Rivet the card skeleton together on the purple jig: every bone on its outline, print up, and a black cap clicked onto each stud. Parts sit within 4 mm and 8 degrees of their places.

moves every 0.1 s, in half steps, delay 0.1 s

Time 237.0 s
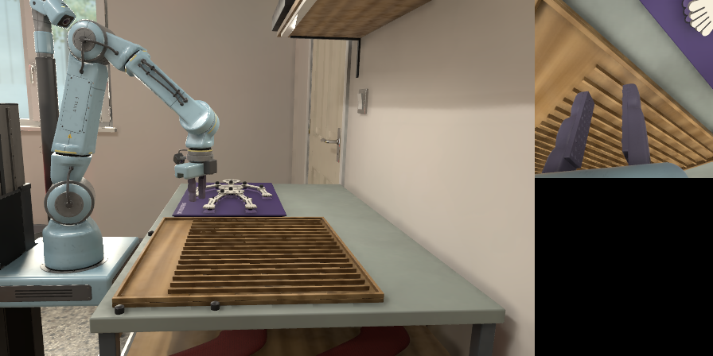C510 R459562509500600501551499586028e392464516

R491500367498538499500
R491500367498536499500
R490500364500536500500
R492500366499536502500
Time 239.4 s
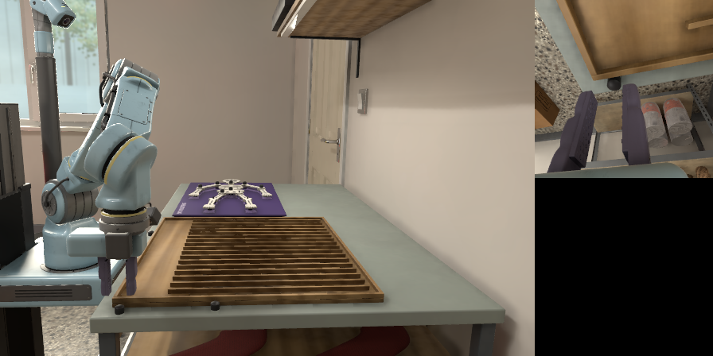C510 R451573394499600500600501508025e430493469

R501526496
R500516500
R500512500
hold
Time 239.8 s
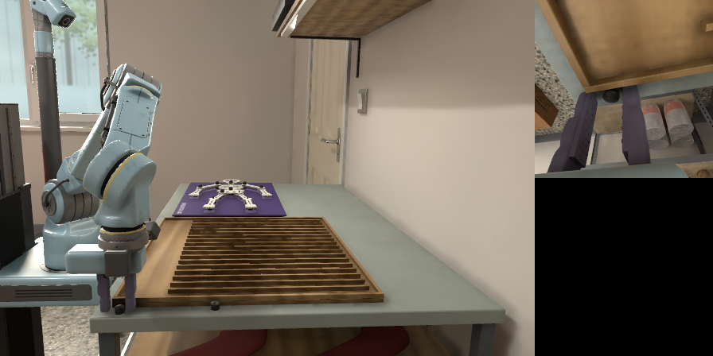C510 R451578393500600500600500508025e431496466

hold
hold
R501502498
R500504497
hold
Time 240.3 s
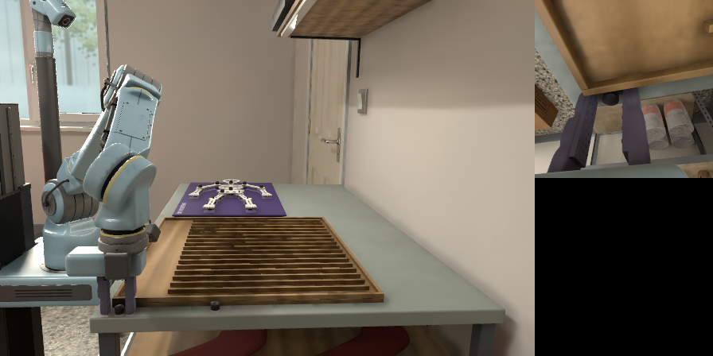C510 R451579393500600500600500508025e432496466

hold
R499500502
R500496503
R500496503
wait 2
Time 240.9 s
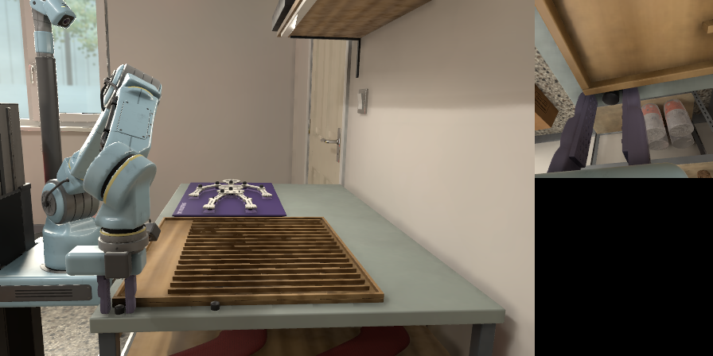C510 R451578393500600500600500508025e431496466

R500500500501500498475
hold
hold
hold
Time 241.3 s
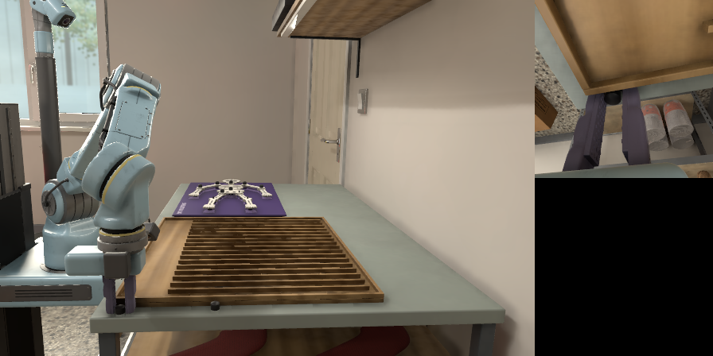C510 R451578393500600500600500508013e431496466

hold
hold
R500498500
R500484500
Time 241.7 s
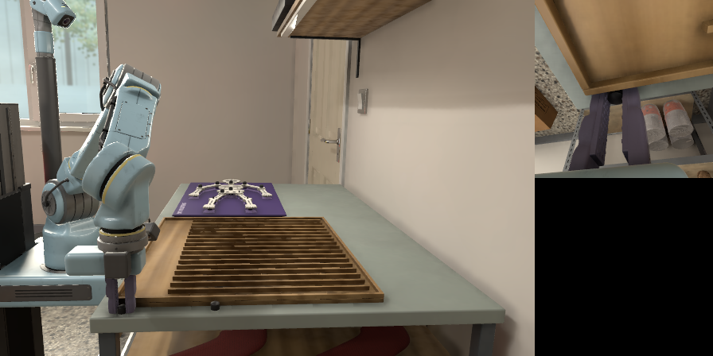C510 R451578393500600500600500508013e431496466

R499468504
R503448522
R509438547
R516444585
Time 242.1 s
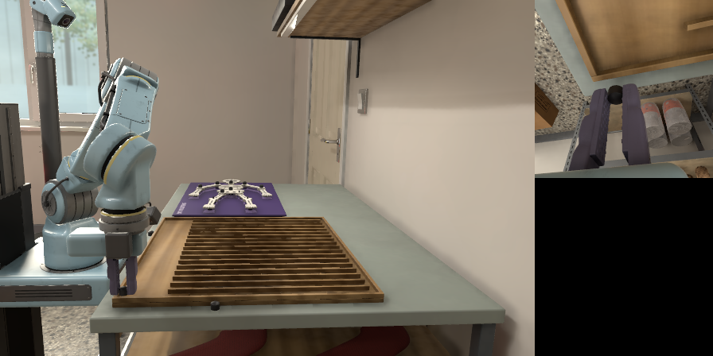C510 R451570396500600500600500508013e429492469

R517460613e484446596
R522476630
R522488633
R521496631
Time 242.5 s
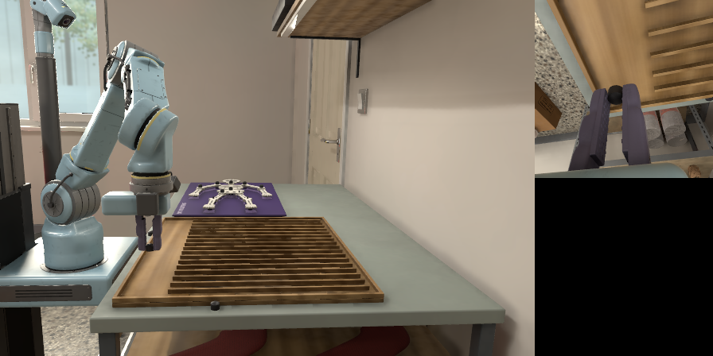C510 R455562421501600500600499508013e425481488

R521500634
R521502634
R522500633
R522500633
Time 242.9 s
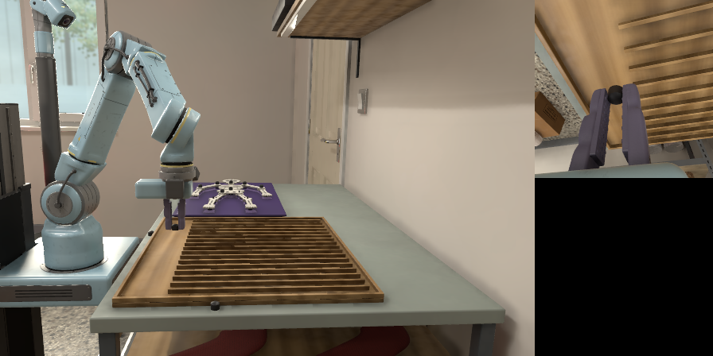C510 R460562449500600500600500508013e417473505

R522500633502498501500
R522500633
R522500630
R521502631
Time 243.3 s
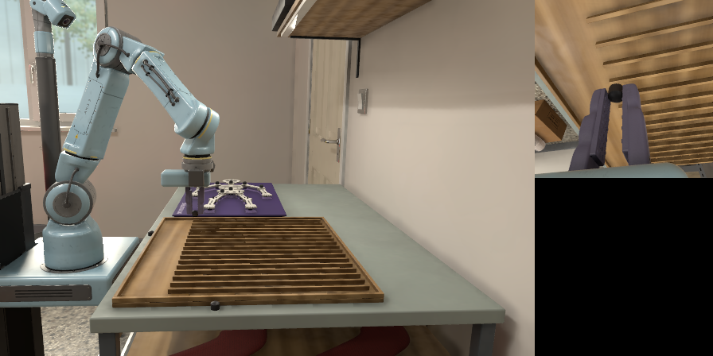C510 R464562478500600500600500509013e407469517

R522500633
R522500633e487500543
R522500633
R522500633
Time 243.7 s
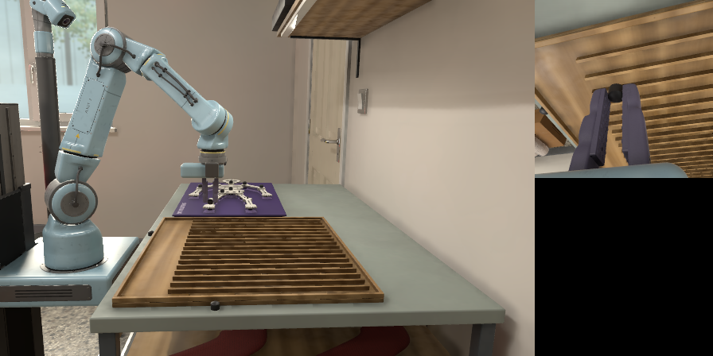C510 R469562507500600500600500509013e402467525

R523500628
R523500631
R522500630
R521500631
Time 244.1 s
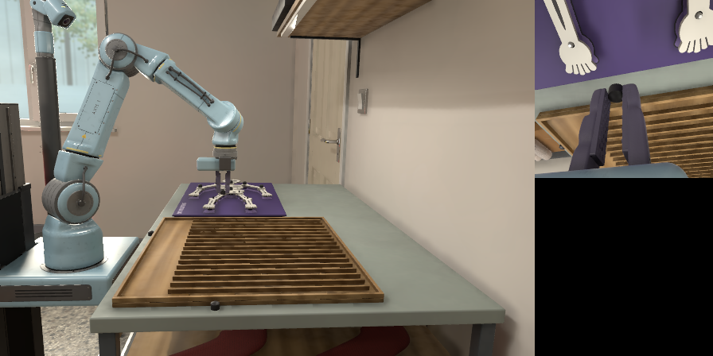C510 R474562536500600500600500509013e402469535

R522500633
R523500631500500500500
R521500627
R520506613
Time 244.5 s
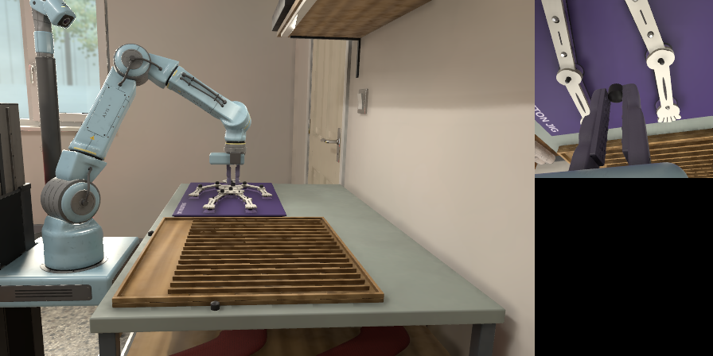C510 R478562565500600500600500508013e405474548

R517512593e515534557
R512520560
R506524532
R503516510
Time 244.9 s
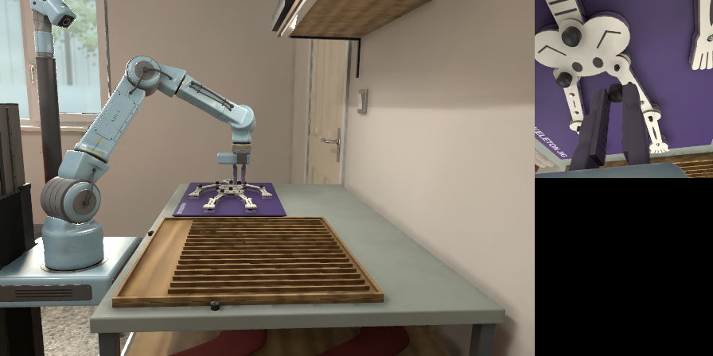C510 R481565582500600500600500509013e408481560

hold
hold
hold
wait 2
R498506499
